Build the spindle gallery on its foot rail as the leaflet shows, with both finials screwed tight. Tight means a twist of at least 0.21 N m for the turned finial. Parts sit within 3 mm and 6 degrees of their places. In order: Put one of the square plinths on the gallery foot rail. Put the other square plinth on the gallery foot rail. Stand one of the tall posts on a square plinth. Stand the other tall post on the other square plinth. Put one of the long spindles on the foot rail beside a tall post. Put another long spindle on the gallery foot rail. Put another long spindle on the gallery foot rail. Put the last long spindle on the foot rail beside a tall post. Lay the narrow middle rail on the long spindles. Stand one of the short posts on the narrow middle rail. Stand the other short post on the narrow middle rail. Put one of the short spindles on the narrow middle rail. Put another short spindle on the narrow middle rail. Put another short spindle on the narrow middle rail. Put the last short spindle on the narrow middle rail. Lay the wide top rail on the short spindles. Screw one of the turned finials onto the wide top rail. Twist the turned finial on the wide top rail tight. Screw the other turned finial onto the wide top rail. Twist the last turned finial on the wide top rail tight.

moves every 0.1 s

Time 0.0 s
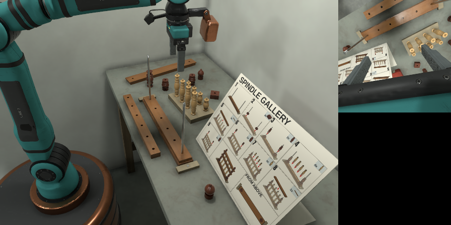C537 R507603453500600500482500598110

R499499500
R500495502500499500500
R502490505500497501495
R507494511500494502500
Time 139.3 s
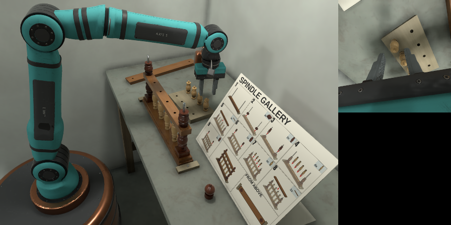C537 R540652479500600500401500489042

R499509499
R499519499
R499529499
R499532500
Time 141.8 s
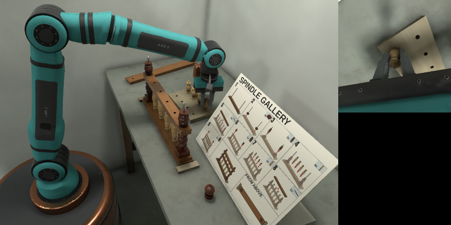C537 R540667479500600500401500489023

R498475499
R495461495
R490453488
R482450474
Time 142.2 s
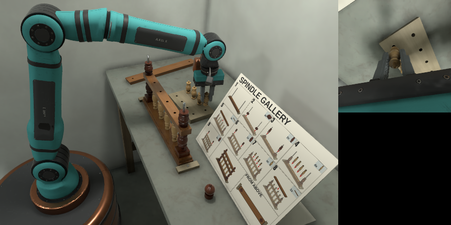C537 R539657478500600500401500489023

R473452462
R466452452
R462453447
R460453445
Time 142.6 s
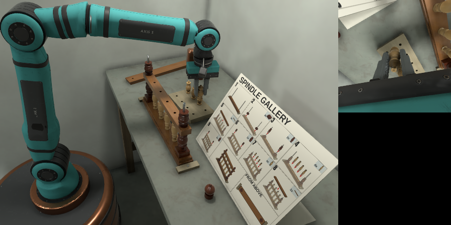C537 R529642464500600501401500488023

R460453445
R460453445
R460454445
R462459448
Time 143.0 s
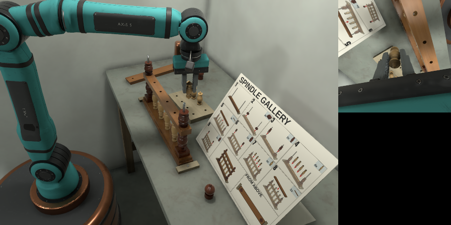C537 R517627446500600501401500489023

R465467453
R472487462
R479506472
R487520482
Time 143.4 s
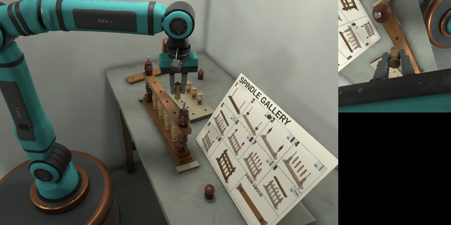C537 R507621433500600501401500489023

R493524491
R496518496
hold
hold
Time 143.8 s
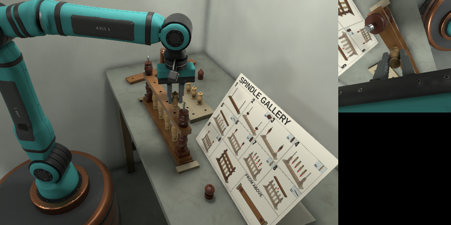C537 R506627431500600500401500489023

hold
hold
R499500501
R499503501
R500505501
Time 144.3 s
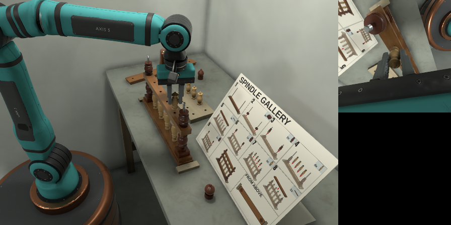C537 R506628431500600500401500489023

R500506501
R500506501
R499506500
R499507500
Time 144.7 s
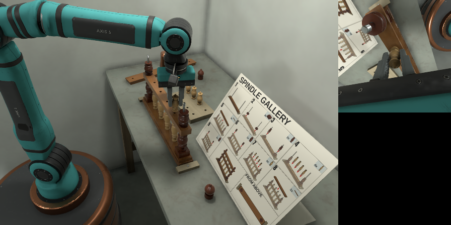C537 R506631431500600500401500489023

R499507500
R499506500
R499505500
R499503500
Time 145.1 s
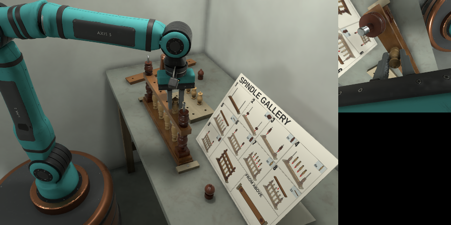C537 R506633431500600500401500489023

hold
hold
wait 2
R499500500500500500518
hold
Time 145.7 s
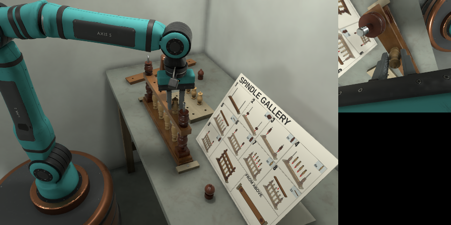C537 R506633431500600500401500489038

hold
hold
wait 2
R499487501
R499473501
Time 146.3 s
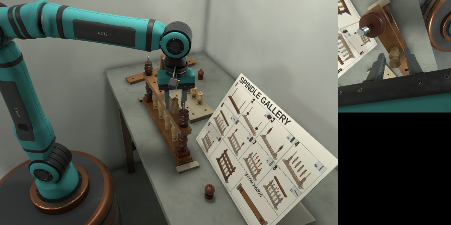C537 R506632431500600500401500489041

R500455504
R503445509
R508450520
R514465531
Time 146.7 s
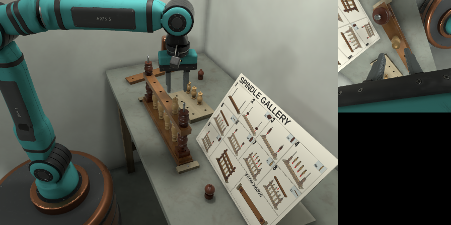C537 R508616434500600500401500489041

R520490544
R525512555
R528530561
R529539564
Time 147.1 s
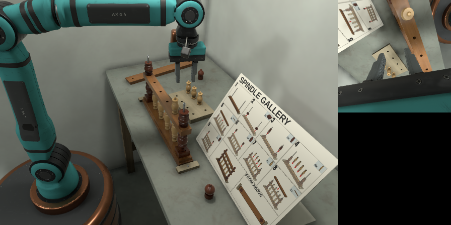C537 R516620451499600500401499489041

R529544564
R529546565
R529546564501500499500
R528546564
